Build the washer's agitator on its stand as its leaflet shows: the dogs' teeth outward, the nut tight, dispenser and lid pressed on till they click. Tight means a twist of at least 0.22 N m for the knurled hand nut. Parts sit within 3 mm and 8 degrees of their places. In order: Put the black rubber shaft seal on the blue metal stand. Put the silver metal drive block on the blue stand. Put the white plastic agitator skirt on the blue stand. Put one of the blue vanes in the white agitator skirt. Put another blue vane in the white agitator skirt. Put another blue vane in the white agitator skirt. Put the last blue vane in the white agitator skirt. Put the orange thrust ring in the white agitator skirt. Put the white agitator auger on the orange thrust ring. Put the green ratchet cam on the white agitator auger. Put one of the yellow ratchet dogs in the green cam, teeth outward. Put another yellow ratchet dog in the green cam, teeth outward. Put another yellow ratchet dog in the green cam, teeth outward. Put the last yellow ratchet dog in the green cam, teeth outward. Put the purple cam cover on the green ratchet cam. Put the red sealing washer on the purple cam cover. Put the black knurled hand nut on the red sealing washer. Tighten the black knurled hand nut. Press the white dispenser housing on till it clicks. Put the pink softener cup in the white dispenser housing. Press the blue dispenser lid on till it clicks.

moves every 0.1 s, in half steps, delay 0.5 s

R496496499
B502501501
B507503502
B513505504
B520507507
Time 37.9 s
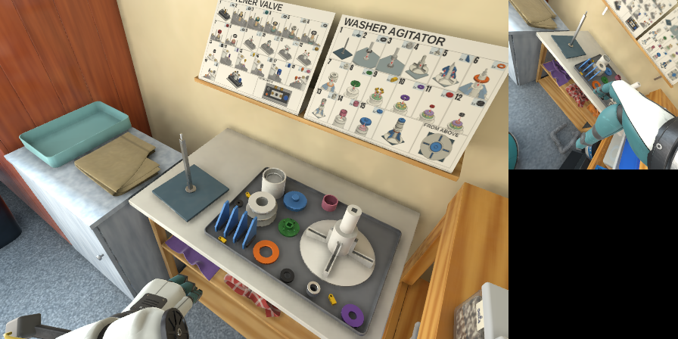C543 R465625293500600500526500597096t515488623i521606624m504606625r487607622l472604602e501631233

B527510509
B532512510
B537514512
B542516514
B545518515
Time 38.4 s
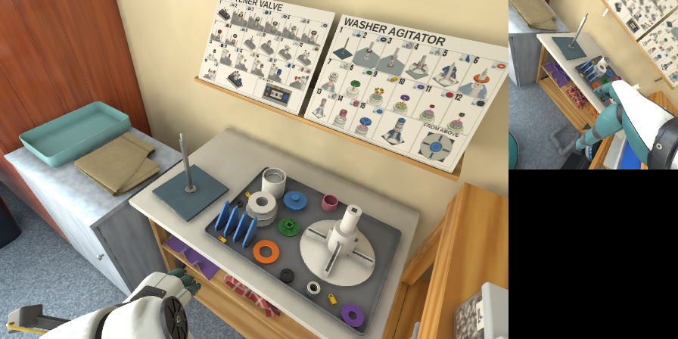C543 R464624297500600500525500597096t515488623i521606624m504606625r487607622l472604602e500631237

B547519516
B548519516
B550519517
B549519517
B547518516
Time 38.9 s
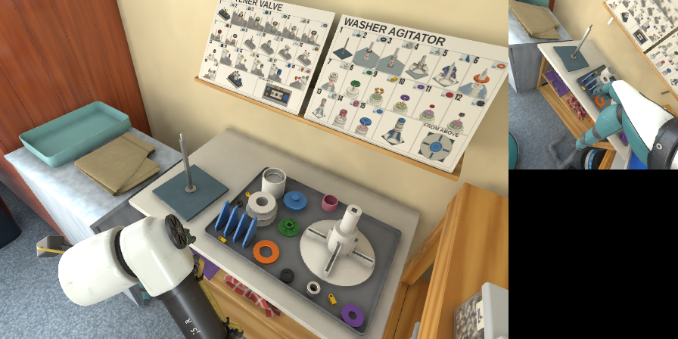C543 R458625322500600500521500598096t515488623i521606624m504606625r487607622l472604602e497631262

B545517515
B542516514
B538515512
B533512511
B528510509
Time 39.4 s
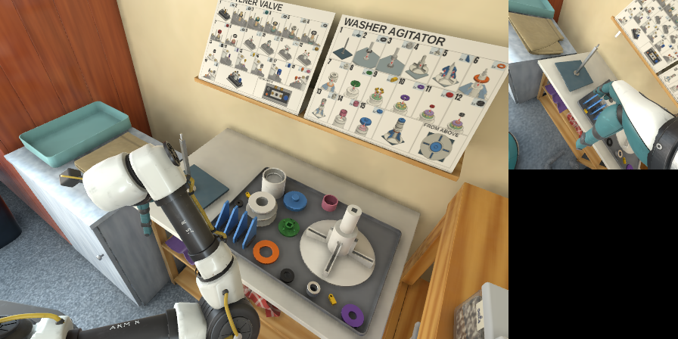C543 R448625357500600500514500599096t515488623i521606624m504606625r487607622l472604602e491631298

B522508507
B515506505
B508503503
hold
hold
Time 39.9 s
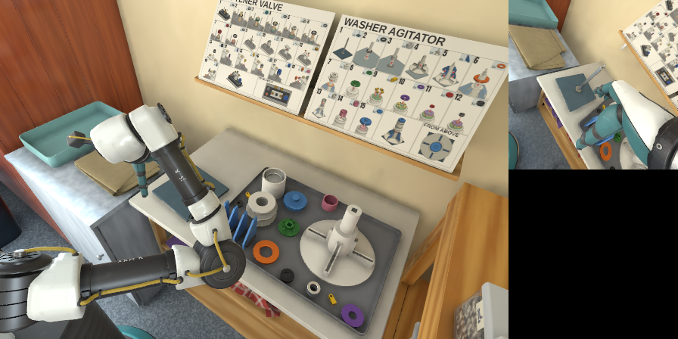C543 R438625382500600500510500600096t515488623i521606624m504606625r487607622l472604602e484631326

hold
hold
hold
hold
hold
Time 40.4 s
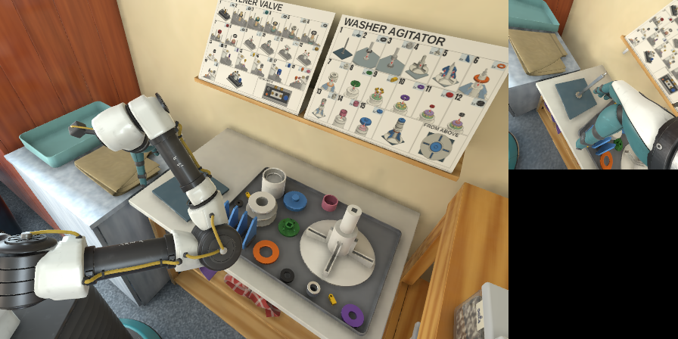C543 R436624389500600500508500600096t515488623i521606624m504606625r487607622l472604602e482631335

hold
R496494499
R496484499e502488491
R497472497e503474487
R497460497502500499500e501464483
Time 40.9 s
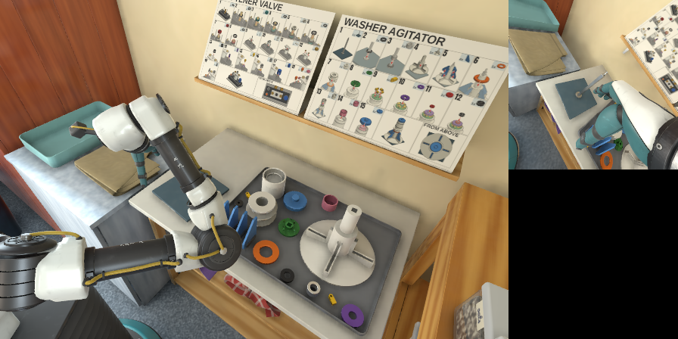C543 R436625389500600500508500600096t515488623i521606624m504606625r487607622l472604602e481631336

R495456497e499462488
R498446499e496458493
R498440499e497452490
R497440497502500499500e503450487
R496442493502500499500e503448482
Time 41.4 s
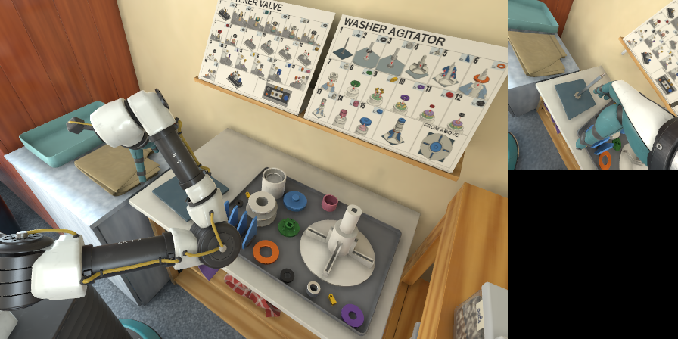C543 R436621388500600500508500600096t515488623i521606624m504606625r487607622l472604602e481629336

R495438491502500499500e503446482
R495438491504500499500e506446484
R495440491e506446484
R495440491502502499500e506446484
R496440493502502499500e506446484
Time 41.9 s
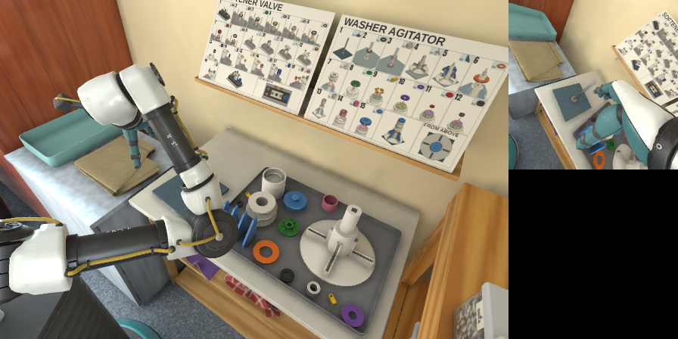C543 R436606388500600502508498600096t515488623i521606624m504606625r487607622l472604602e479618336

R496440495504500499500e504446484
R495444495e504450486
R495446495e506448484
R496442495502500499500e506446484
R496446495e506448484
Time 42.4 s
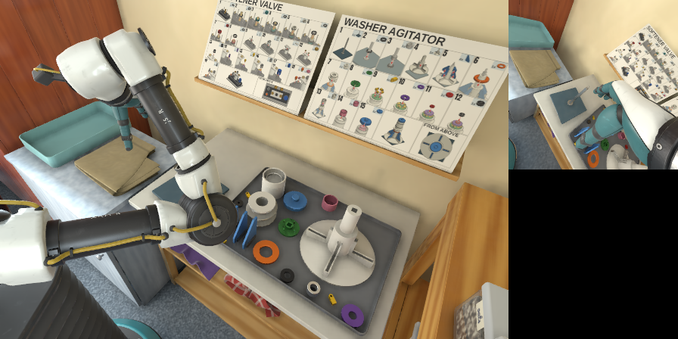C543 R436591386499600505508495600096t515488623i521606624m504606625r487607622l472604602e479604334

R497452497e506452484
R495462497e509456479
R496474499e508466477
R494486502502500499500
hold
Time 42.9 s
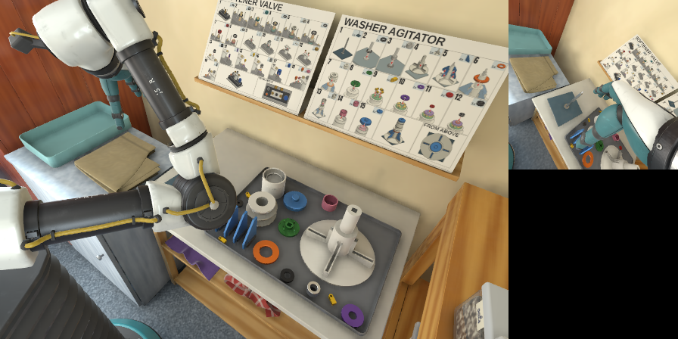C543 R436576385500600508508492599096t515488623i521606624m504606625r487607622l472604602e479590333

hold
hold
hold
hold
hold
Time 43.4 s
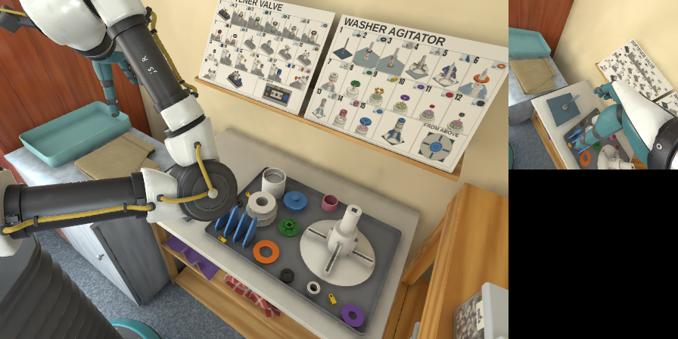C543 R436570384500600507508493599096t515488623i521606624m504606625r487607622l472604602e479581331

R492494502501500502500
R487496504502500506500
R481498507503500512500
R475500509504500515500
R470500510503502518500
R464498512502502522500
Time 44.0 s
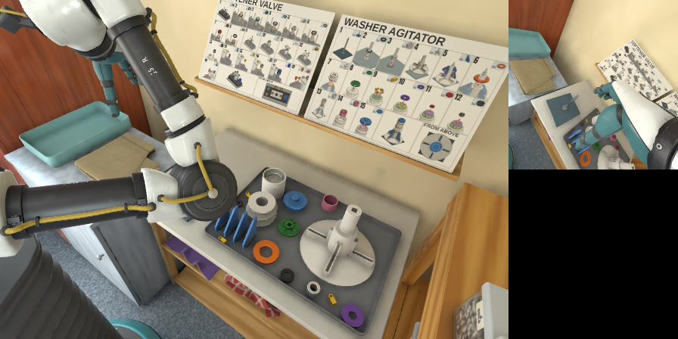C543 R436570384500600508508492599096t515488623i521606624m504606625r487607622l472604602e479581331

R461498515504502528500
R455498517503502532500
R450496514502502537500
R446494513502502543500
R446490513499504548500
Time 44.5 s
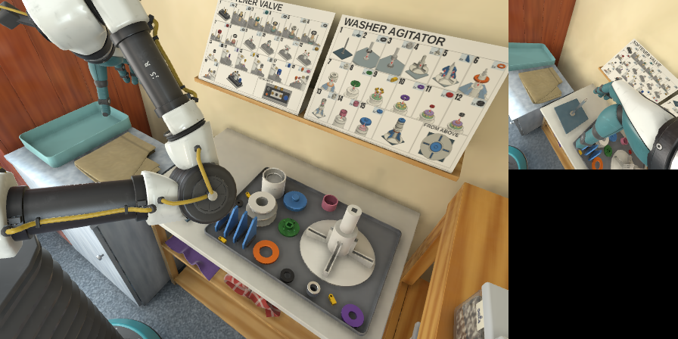C543 R430570386487599511510491599096t515488623i521606624m504606625r487607622l472604602e479583331

R443486512496506553500
R441482510493506556500
R442478508492506560500
R444472509487506566500
R448466508482508571500
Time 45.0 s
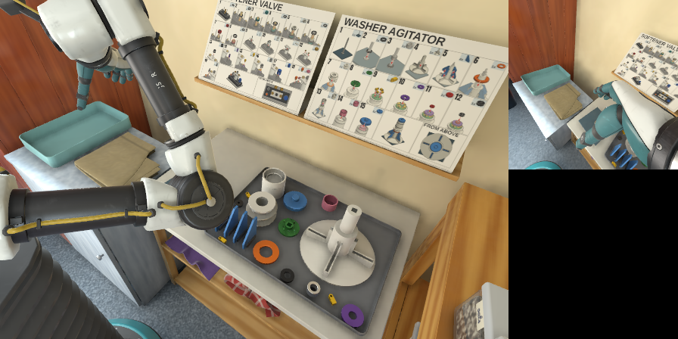C543 R417570390455588513515493599096t515488623i521606624m504606625r487607622l472604602e478588331

R455460508479508574500
R465458510476508577500
R476454511471508583500
R489452513466508586500
R502452516463506589500
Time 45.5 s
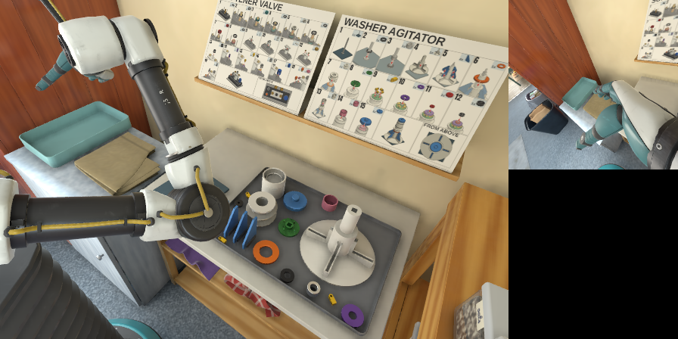C543 R401564393415552510519513597096t515488623i521606624m504606625r487607622l472604602e476594329

R514456521461506592500
R530460525456506595500
R542464526455502600500
R550470523454496604500
R557478519452490611500
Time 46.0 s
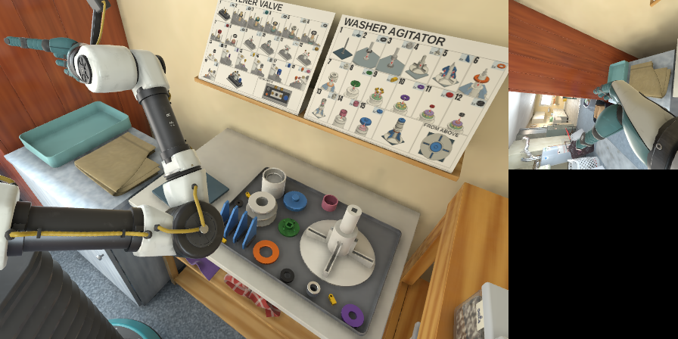C543 R394550396402482513503548588096t515488623i521606624m504606625r487607622l472604602e473602325

R563486516452486613500
R566496513454480619500
R567508510455474622500
R565524511458470626500
R561542512459468628500
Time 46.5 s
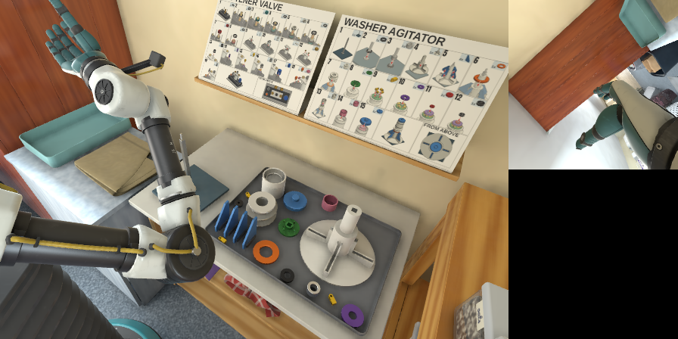C543 R408538403452420536449559563096t515488623i521606624m504606625r487607622l472604602e469611318

R554560514460468625500
R546574514462470625500
R537586513464472624500
R525600510465476622500
R517612508464482616500
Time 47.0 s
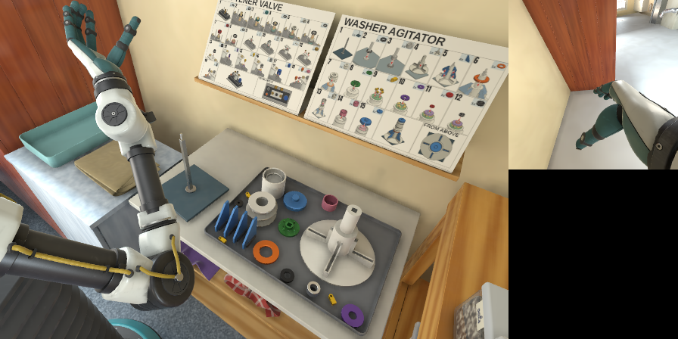C543 R430542408530436570406489531096t515488623i521606624m504606625r487607622l472604602e459624311

R511626503462490610500
R512638497459502599500
R517646487455512585500
R522644475455520569500
R527642463453526555500
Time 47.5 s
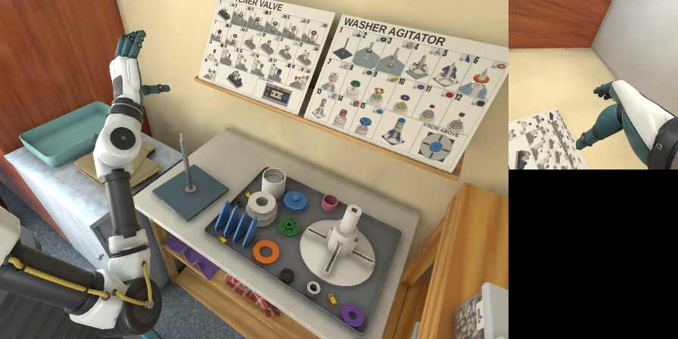C543 R442569412539513591461413530096t515488623i521606624m504606625r487607622l472604602e444635304

R530636452454530544500
R531628441456534535500
R532616435458534528500
R528606430459536526500
R525592427462536521500
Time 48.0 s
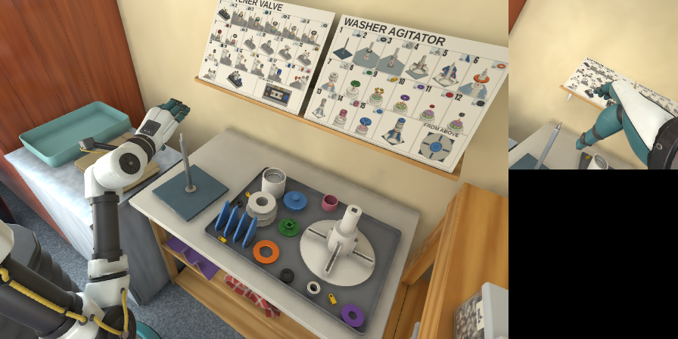C543 R447610407511568573535429561096t515488623i521606624m504606625r487607622l472604602e434639292

R523580425467534515500
R521568428470532512500
R518558431472532510500
R517550433475530509500
R514540438479526506500
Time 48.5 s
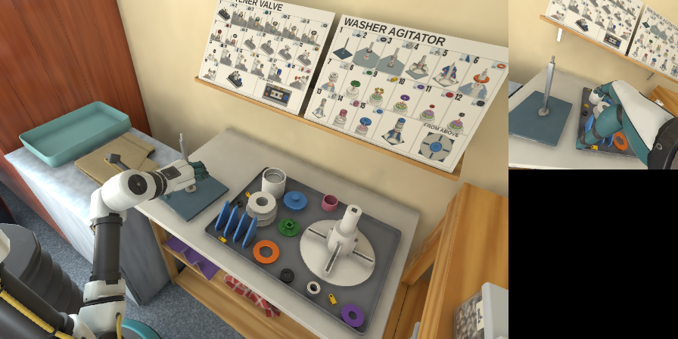C543 R455644389504592539572471563096t515488623i521606624m504606625r487607622l472604602e435637281

R512532445480522503500
R507526452484520502500
R506518461486516502500
R504514470488514501500
R502510479492510500500
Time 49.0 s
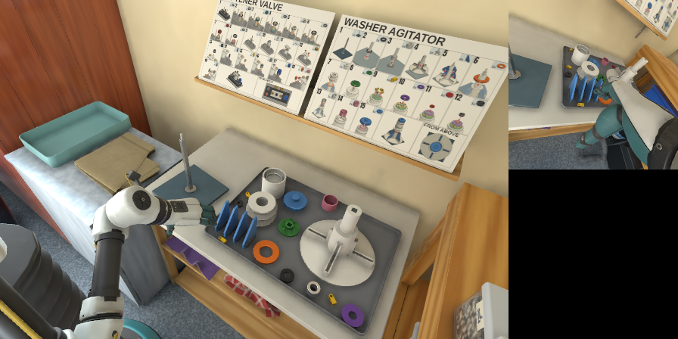C543 R460661368501599514590493543096t515488623i521606624m504606625r487607622l472604602e436634273

R501506487496506499500
R498500494
hold
hold
R499498502
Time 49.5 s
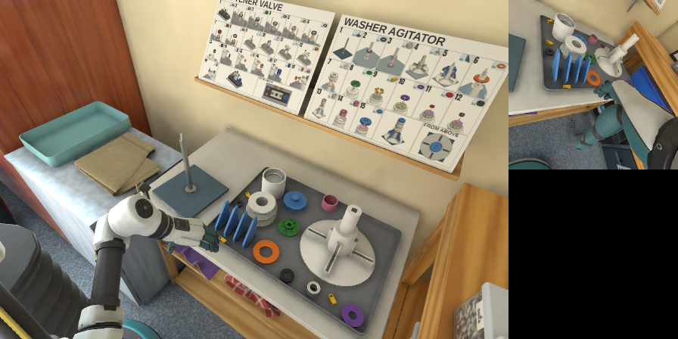C543 R463668356499600502596500529096t515488623i521606624m504606625r487607622l472604602e437632269

hold
Rm500499500
Ri498500500m500485500r500492501l500498501
Ri496500500m500453485r500462496l502480507
Ri495500500m501444465r502437471l505448498
Rm502457453r502445450l507438471
Ri498500500m502481463r502472451l505457452
Rr501495472l502486460
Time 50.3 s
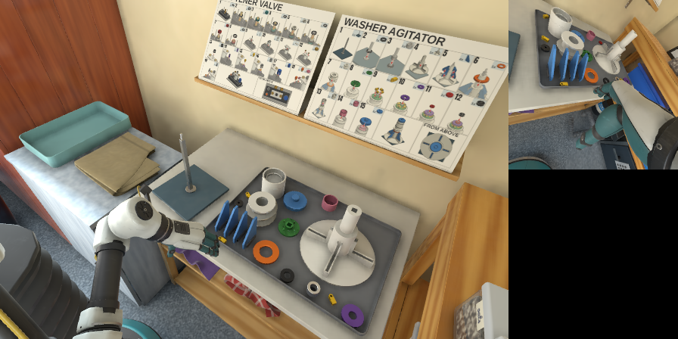C543 R463668355500600501596500527096t515488623i521606624m504606625r487607622l472604602e437632268

Rl501499484
Rr500501497l501500498
R508500498500504500500t500511501i500489501r500500498l501500498
R528506490502510501500l500501497
R551514484507516502500t500514501i500487501
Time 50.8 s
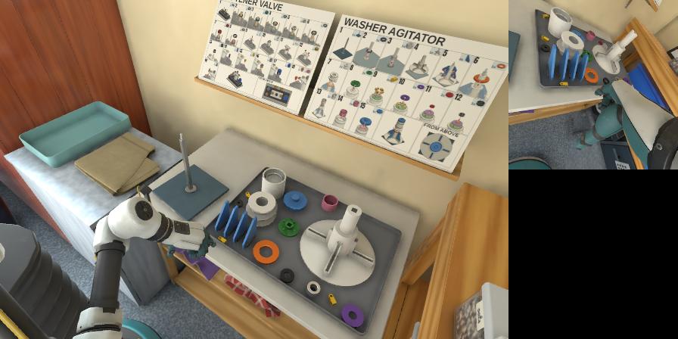C543 R463668355500600500596500527072t515488623i516604624m506545580r490540577l479539579e437632268

R574520482513522503500t500512500i500488500
R586524482515528502500t500506500i500494500
R588526488513528501500t500506500i500495500
R587526492513528501500t500505500i500496500
R586524497514528498500t500513500i500487500m500500497r500500498l500500498
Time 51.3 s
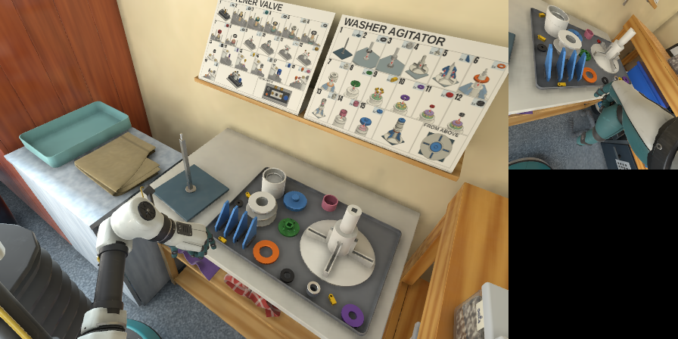C543 R466669353500600501597500524059t515496624i516596625m506543575r490540566l479539561e443628266

R589524498514528498500t500504500i500495500m500500499r500500499l500500499
R589526500514528498500t500498500i500503500r500500501l501500500
R590524502513528496500m500500502r500500501l500500501
R588524504513528496500r500500501
R585524506513528496500
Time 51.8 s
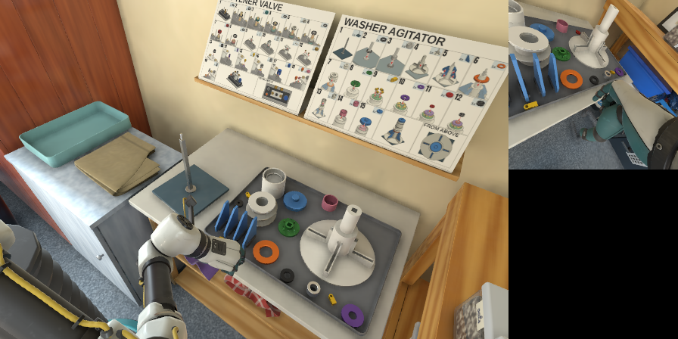C543 R486676350499599512600500503043t515507624i516586625m506543575r490540566l479539560e472600267

R579522507513526494500
R566516507511522495500
R552512506507516496500
R531506506503510497500
R511502503501504498500
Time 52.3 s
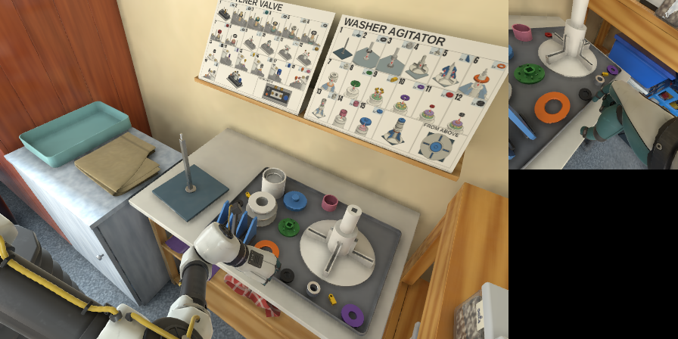C543 R511683350505597524597500477039t515510625i516584625m506543574r490540566l479539560e473602272

hold
hold
hold
hold
R496494501
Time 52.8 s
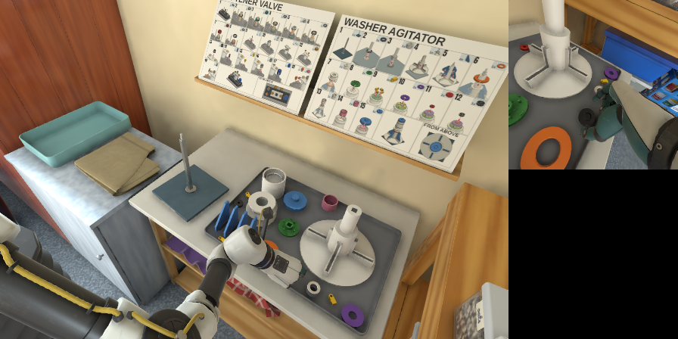C543 R530688351514594532591501458040t515509624i516585625m506543575r490540566l478539560e468612279

hold
R497494503
hold
hold
hold
R499516498
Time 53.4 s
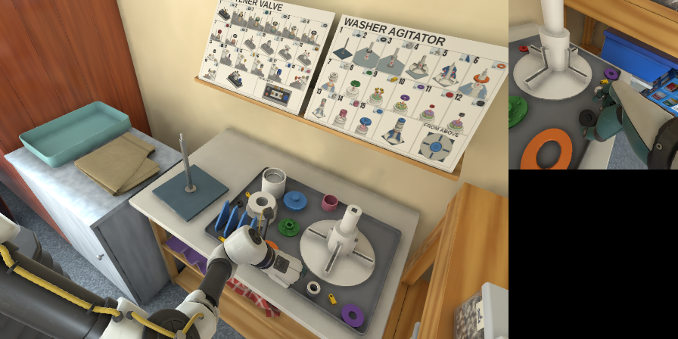C543 R531688351515594532591500458040t515509624i516585625m506543575r490540566l478539560e468612279

R501534498
R499534498
R498522501
R498514501
R498510501
R496504501
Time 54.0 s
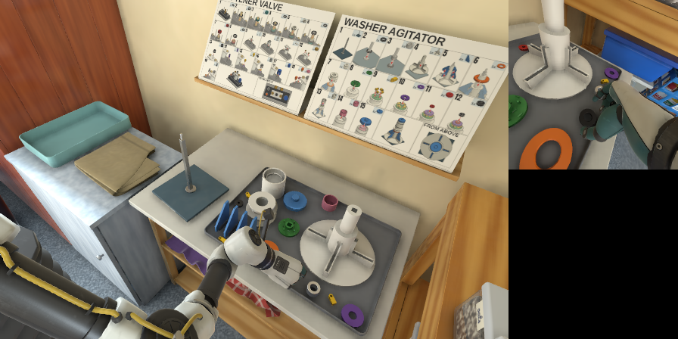C543 R531691351514594532591500458040t515509624i516585625m506543575r490540566l478539560e467614279

hold
R498498501
Ri499500500
hold
R498500501t499500500
